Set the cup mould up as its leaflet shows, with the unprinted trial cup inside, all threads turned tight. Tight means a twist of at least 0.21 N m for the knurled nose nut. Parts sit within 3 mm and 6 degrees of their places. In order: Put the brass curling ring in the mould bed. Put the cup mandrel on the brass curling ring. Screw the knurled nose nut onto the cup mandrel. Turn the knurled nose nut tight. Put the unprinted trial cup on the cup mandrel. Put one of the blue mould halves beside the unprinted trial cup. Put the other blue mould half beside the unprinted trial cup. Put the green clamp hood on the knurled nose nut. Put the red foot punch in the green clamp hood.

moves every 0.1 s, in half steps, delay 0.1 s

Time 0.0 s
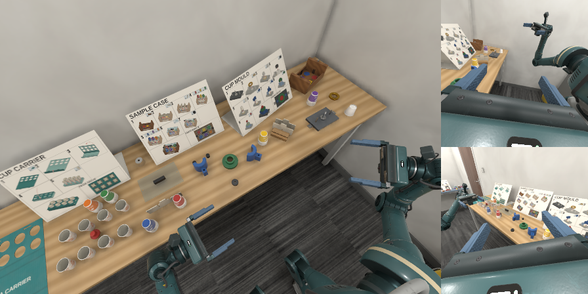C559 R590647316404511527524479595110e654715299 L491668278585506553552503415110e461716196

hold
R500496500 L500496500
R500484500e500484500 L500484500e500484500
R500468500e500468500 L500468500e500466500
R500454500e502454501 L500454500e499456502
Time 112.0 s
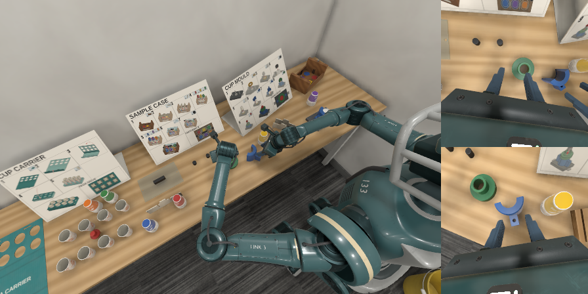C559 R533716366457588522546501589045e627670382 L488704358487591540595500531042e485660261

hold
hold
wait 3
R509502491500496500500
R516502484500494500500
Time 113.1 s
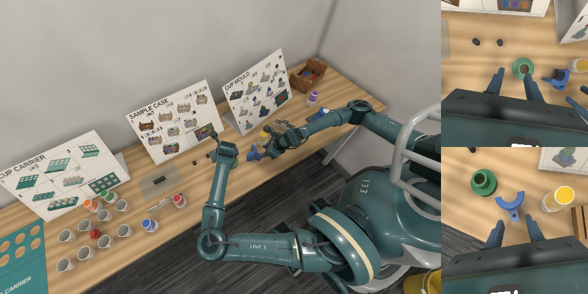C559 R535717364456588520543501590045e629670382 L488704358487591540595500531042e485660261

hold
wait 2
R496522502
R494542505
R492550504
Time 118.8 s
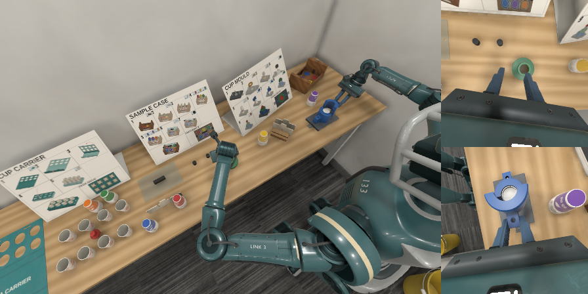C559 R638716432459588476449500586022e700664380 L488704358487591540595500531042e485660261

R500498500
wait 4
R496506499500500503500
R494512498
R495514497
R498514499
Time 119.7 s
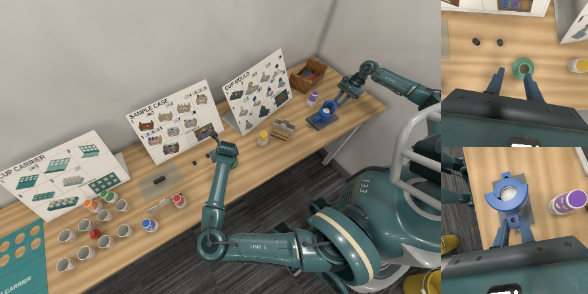C559 R638717432458588476450499586022e700665380 L488704358487591540595500531042e485660261

R500520500
R502526501
R503532502
R503532502
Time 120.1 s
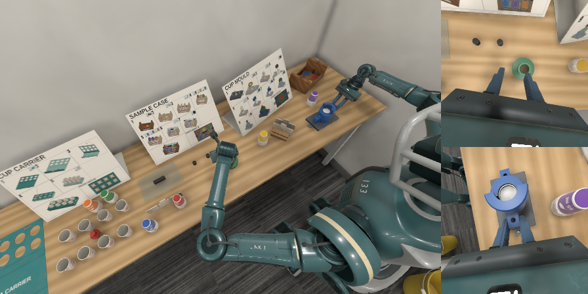C559 R637722431458587476449499586022e699666380 L488704358487591540595500531042e484660261

R503528502
R503522502
hold
R506504502
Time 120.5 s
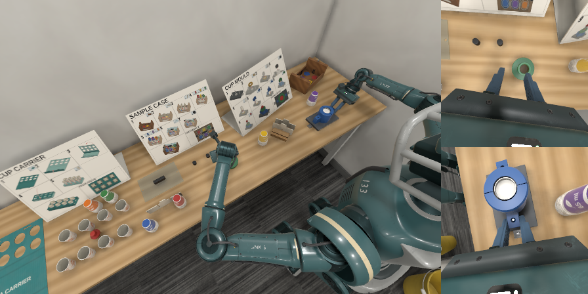C559 R637727431458587476449499586022e698668380 L488704358487591540595500531042e484660261

hold
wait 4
R503504502501500498512
hold
hold
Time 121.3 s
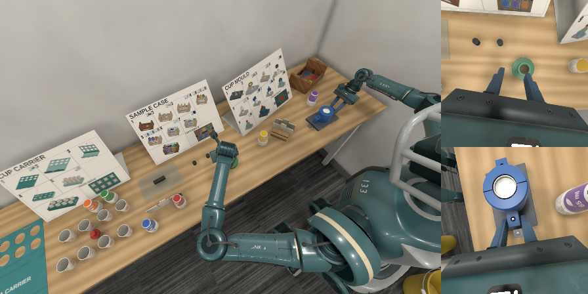C559 R637728432458588476449499586032e698668380 L488704358487591540595500531042e485660261

hold
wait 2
R501480498
R500456500
R500434500
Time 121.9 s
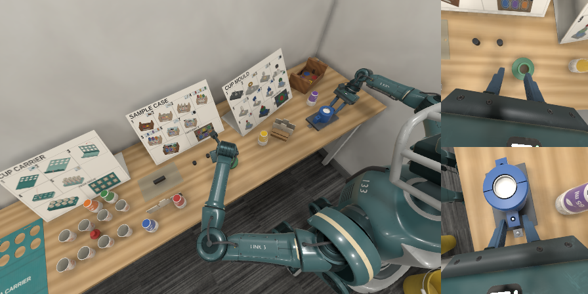C559 R637726432458588476449499586034e699668380 L488704358487591540595500531042e485660261

R494426498498502499532e507470500
R477432488498514499500e513468499
R457448481500526497500e513482495
R444466475501532496500e512490494
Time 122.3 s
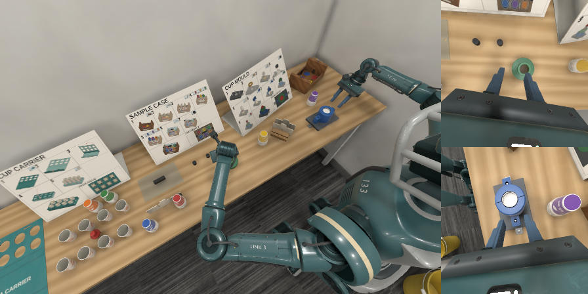C559 R635712431458588478453500588044e701662380 L488704358487591540595500531042e485660261

R441476475501534496500
R441482472501534496500
R443482474501532496500
R452486478501528496500
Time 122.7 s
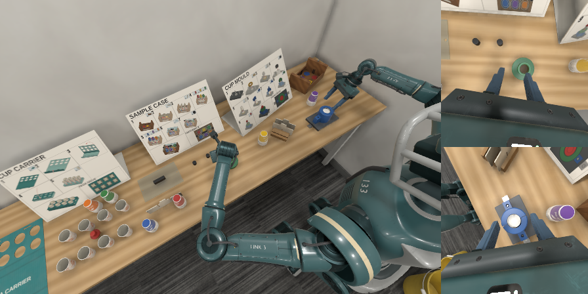C559 R624706425457590489476500597066e702660379 L488704358487591540595500531042e485660261

R463490483500522497500
R480494490500512500500
hold
hold
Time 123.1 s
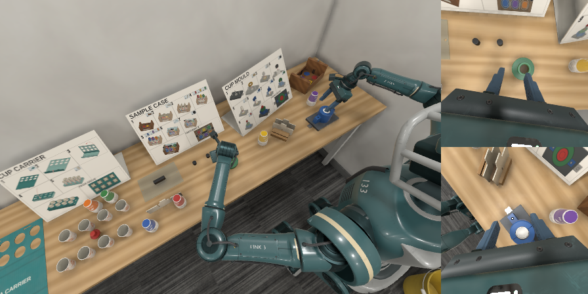C559 R616704421458591496491500600066e701660380 L488704358487591540595500531042e485660261

hold
hold
B500502500
B500505500
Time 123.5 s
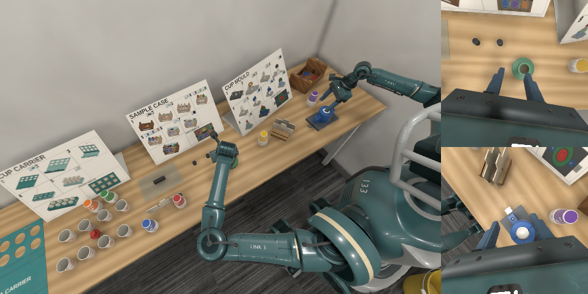C559 R616704421458590496491500600066e701660380 L488704358487591540595500531042e485660261

B501509500
B501513500
B501517500
B501521500
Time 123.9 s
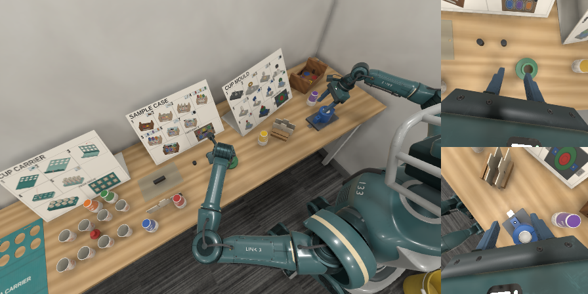C559 R612704420458590496491500600066e698660379 L484704356487591540595500531042e481660260

B502524500
B502527500
B502529500
B502532500
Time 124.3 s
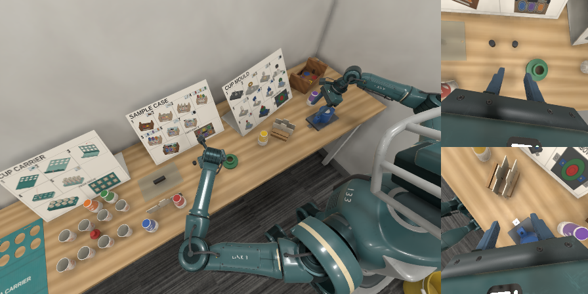C559 R602704415458590496491500600066e689660375 L474704352487591540595500531042e473660255

B502534500
B502536501
B502537501
B503539500
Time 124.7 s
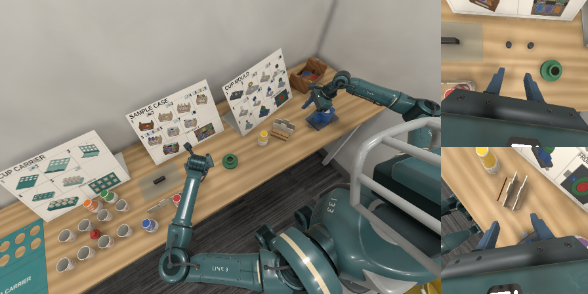C559 R589704408458590496491500600066e676660368 L461704345487591540595500531042e460660249

B503540500
B503540500
B502539500
B502538500
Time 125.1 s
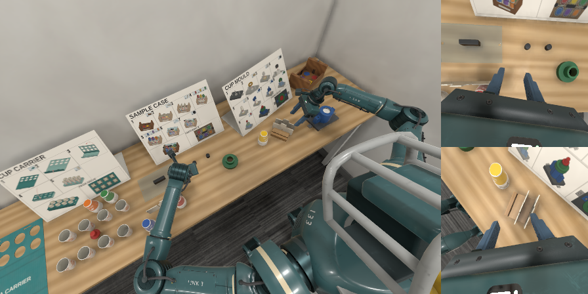C559 R574704401458590496491500600066e661660361 L446704338487591540595500531042e445660241

B502538500
B503537500
B503536500
B502534500
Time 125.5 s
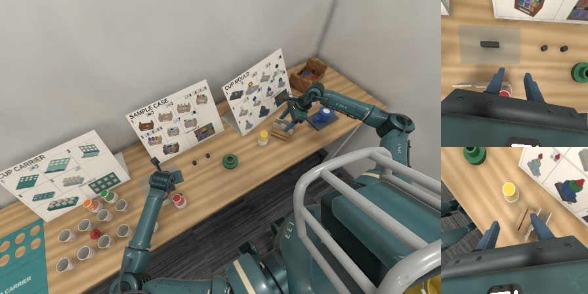C559 R559704394458590496491500600066e646660354 L431704330487591540595500531042e430660234

B502531500
R500500500 B502528500
B502526501
B501523501
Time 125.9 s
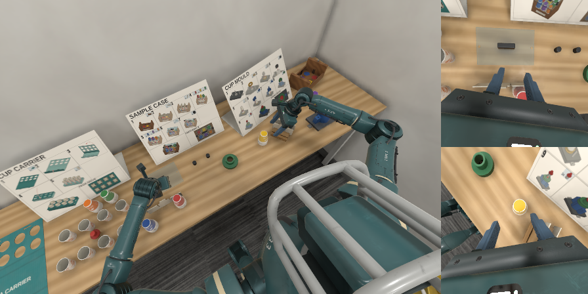C559 R547704388458590496491500600066e634660348 L420704325487591540595500531042e418660228

B501520500
B501516500
B501512500
B501508500
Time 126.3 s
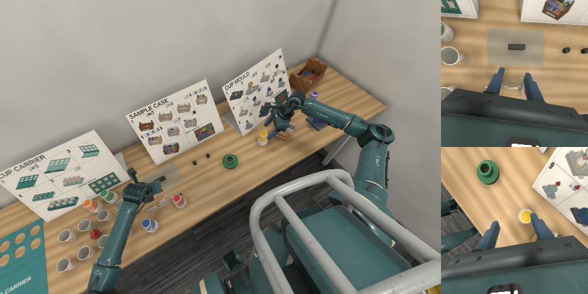C559 R540704385458591496491500600066e626660344 L412704321487591540595500531042e410660224

B500504500
hold
hold
hold
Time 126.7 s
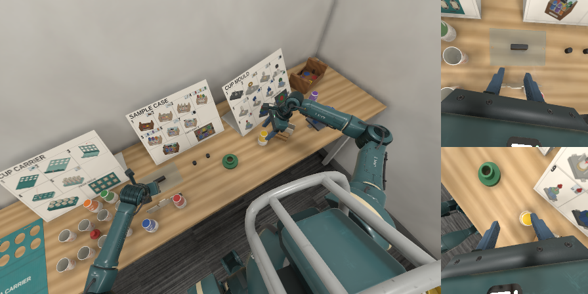C559 R539704384458590496491500600066e624660343 L411704320487591540595500531042e408660223

hold
L479502488500490500500
L455502473502480501500
L434504458502472501500
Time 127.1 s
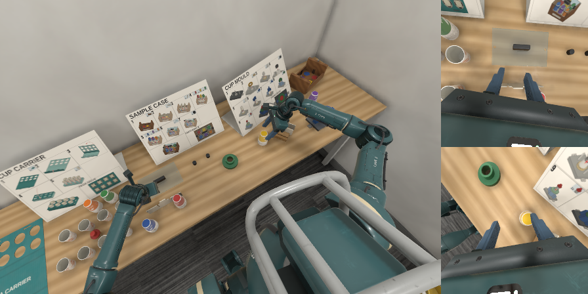C559 R539704384458590496491500600066e624660343 L408704319485591540593500536042e408660223

L421504448502466501500
L415504447502462501500
L414504445502462501500
L414504445502462501500
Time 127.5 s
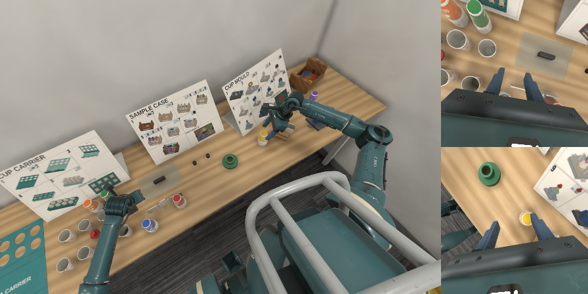C559 R539704384458590496491500600066e624660343 L392705308475590536582500558042e408659214

L412504444500462503500
L414506445500462503500
L415506444502462504500
L415504444502462504500
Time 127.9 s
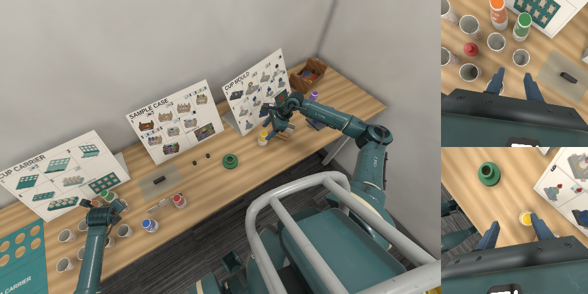C559 R539704384458590496491500600066e624660343 L375706298466589529565500576042e409658208

L415504444500462503500
L416504445500462503500
L418510446500464503500e499494502
L430528457500470503500
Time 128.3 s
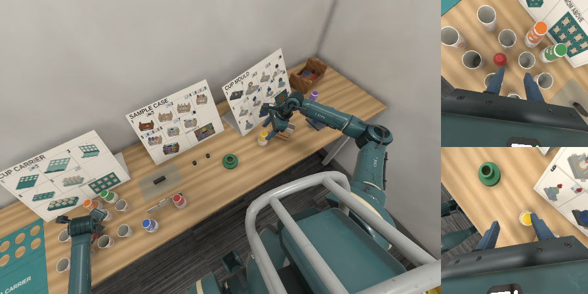C559 R539704384458590496491500600066e624660343 L355707284457588518538500592042e409658205

L445546473500480503500
L468554489500490500500
L482546497
L494526501
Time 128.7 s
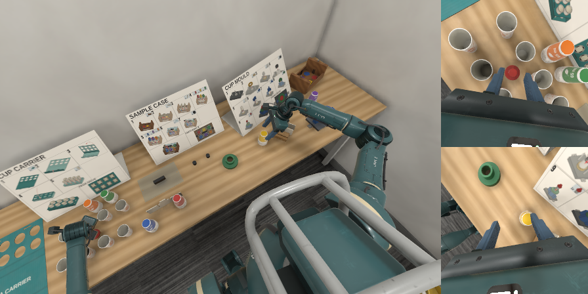C559 R539704384458590496491500600066e624660343 L345717279454588512526500597042e409660208

hold
hold
hold
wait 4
L500516500
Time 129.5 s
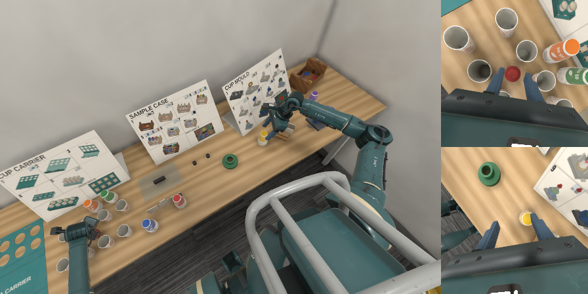C559 R539704384458590496491500600066e624660343 L344719280454588512526500597042e409661209

L498532499
L496538499
L494530501
L499518502
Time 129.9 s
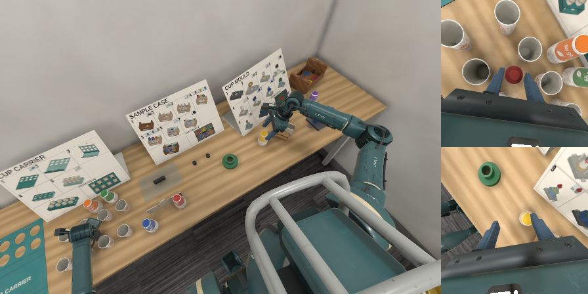C559 R539704384458590496491500600066e624660343 L344725279454588512526500597042e409662210

L500506500
hold
hold
L500500500500500500460
L500500500500500500460
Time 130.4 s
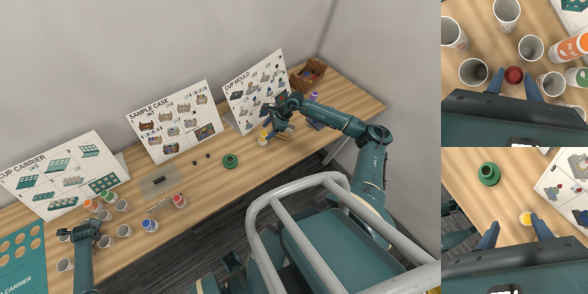C559 R539704384458590496491500600066e624660343 L344726280454588512526500597042e409663210

L500500500500500500460
hold
hold
hold
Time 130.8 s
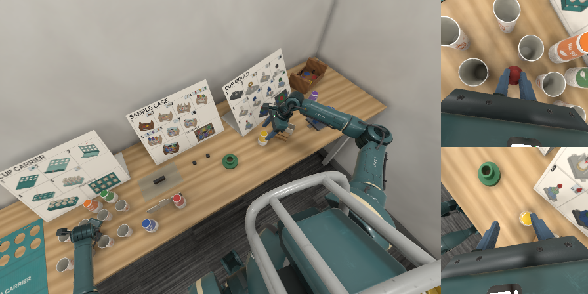C559 R539704384458590496491500600066e624660343 L344726280454588512526500597021e409663210

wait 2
R481504492500508500500 L500478500
R461508482500516500500 L500456500
R438512470500524500500 L504436505502502501500
R424516465500530500500 L513430512500504500500
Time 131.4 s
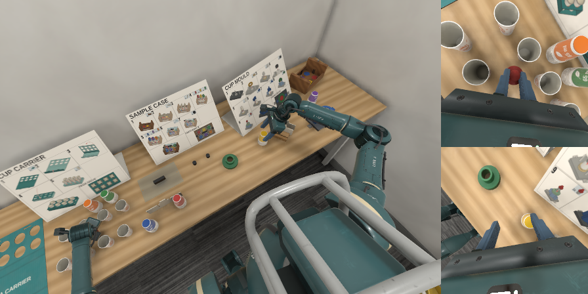C559 R535705382457590498496500600066e623660344 L344722279454588512526500597021e409662210

R416518462501534498500 L534430524500508500500
R415518461501536498500 L554436538500514500500
R413516460502536501500 L567440548500516500500
R413516460502536501500 L572442551500518500500
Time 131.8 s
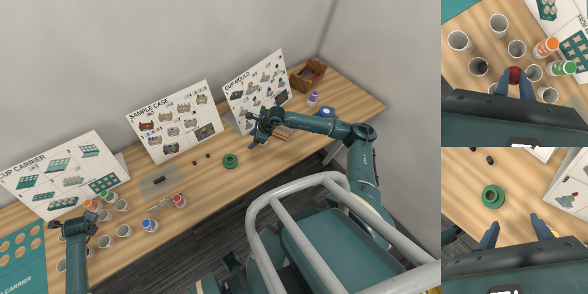C559 R518708374459591508520500598066e613663348 L351708284455588516532500595021e409658208

R415520461500536500500 L575448554500520500500
R418524463500534500500 L578452556500520500500
R437540475500526500500e433516508 L581458555500520500500e499488526
R458554487500516500500 L584466558500520500500
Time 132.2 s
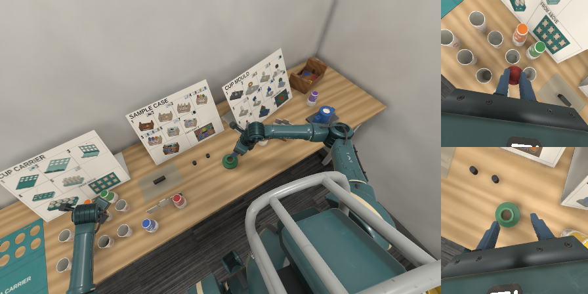C559 R500712366462591519544500590066e596666352 L366696295457588522545500589021e408657211

R477554498 L587476560500520497500
R489542502 L586488562500520497500
R496522502 L587498560500520500500
L587506560500518500500
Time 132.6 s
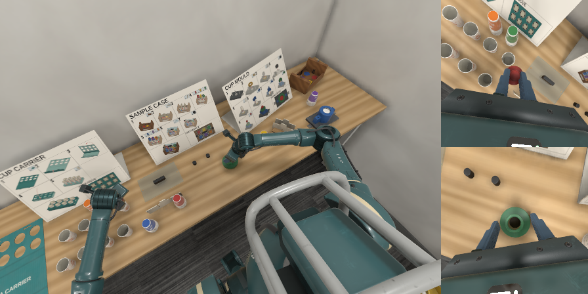C559 R494723364464591521550500586066e589671352 L384691308461588527558500582021e408656218

L582512557500516500500
L574512551500516500500
L556508538501514498500e504502535
R500500500 L540506526501510498500e504500525
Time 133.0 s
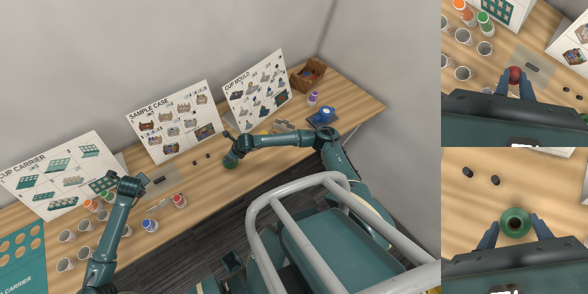C559 R494723364464591521550500586066e589671352 L402693320464588532567501574021e408658229

L521502515e502498514
hold
hold
hold
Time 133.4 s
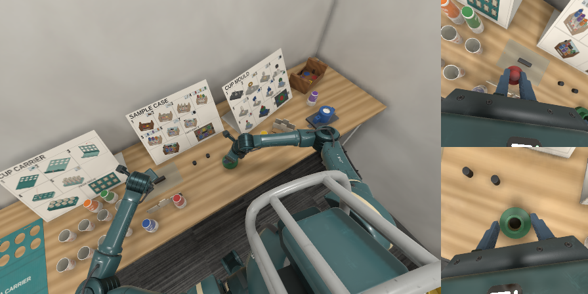C559 R494723364464591521550500586066e589671352 L407694324466588534571500571021e409658232

hold
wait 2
R506502492
R512502484
R509502487
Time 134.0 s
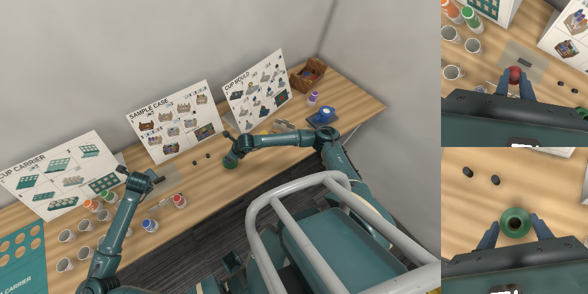C559 R494723364464591521550500586066e590671352 L407693323466588534571500571021e409658232

hold
hold
hold
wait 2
R499516502
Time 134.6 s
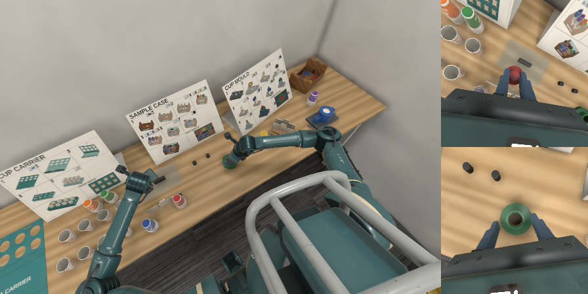C559 R495724362464591521550500586066e591671352 L407693323466588534570500571021e409658232

R496532502
R495538504
R495532504
R496518502
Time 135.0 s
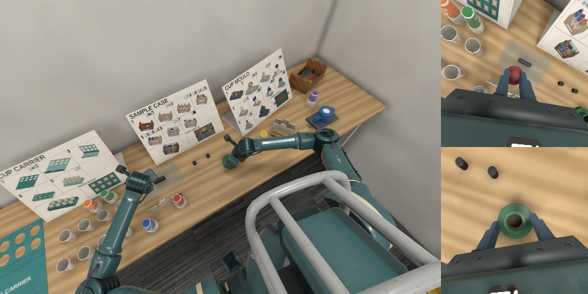C559 R494730363464591521550500586066e590673351 L407693323466588534570500571021e409658232

hold
hold
hold
R501500498500500500460
R500500500500500500460
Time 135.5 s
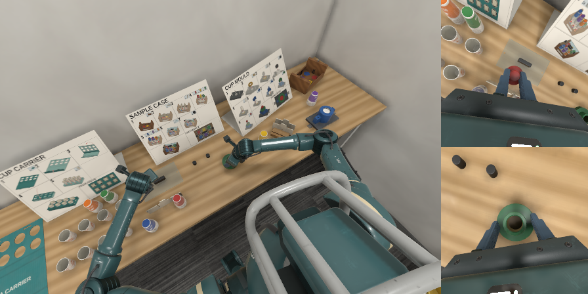C559 R494731363464591521550500586066e589674351 L407693323466588534571500571021e409658232

R500500500500500500460
R500500500500500500460
R500500500500500500460
R500500500500500500490
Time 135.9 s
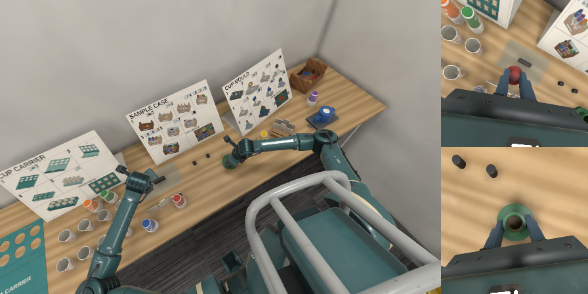C559 R494731363464591521550500586045e589674351 L407693323466588534571500571021e409658232

R500500500500500500490
R500500500500500500490
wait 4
R500476500
R500452500
R494430501
R488422499
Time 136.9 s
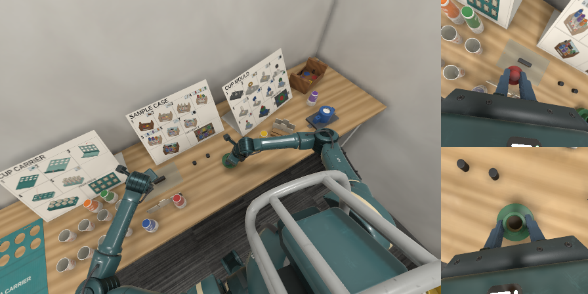C559 R494727363464591521550500586045e590673351 L407693324466588534571500571021e409658232

R472410502500496500500
R459406505500494500500
R454408506500492500500
R455418505500492500500
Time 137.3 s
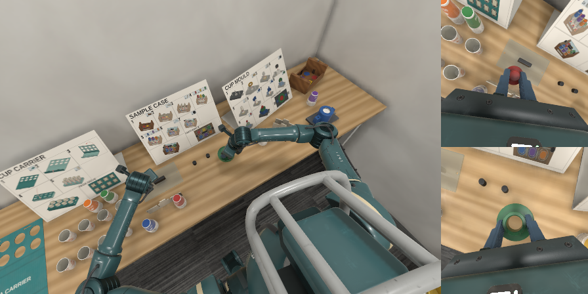C559 R489709363463591520548500588045e584665353 L407693323466588534570500571021e409658232

R463432503502494501500
R473452503502496501500
R487476501
hold
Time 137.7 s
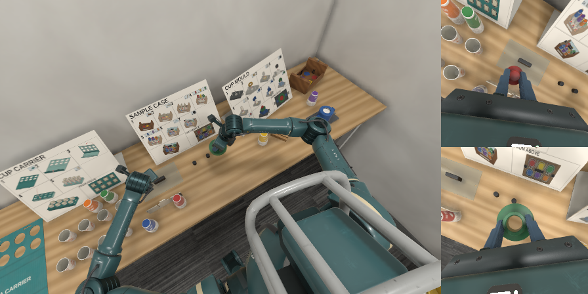C559 R481694364463591519544499590045e576658354 L407693323466588534570500571021e409658232

hold
hold
B500498499
B501495497
B501491494
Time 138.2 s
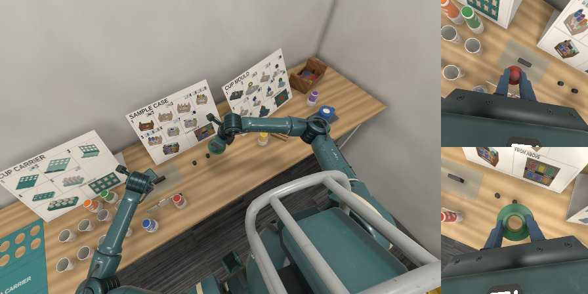C559 R481694364462591519544499590045e576658354 L407693324466588534571500571021e409658232

B502488492
B503485490
B503482488
B503478485
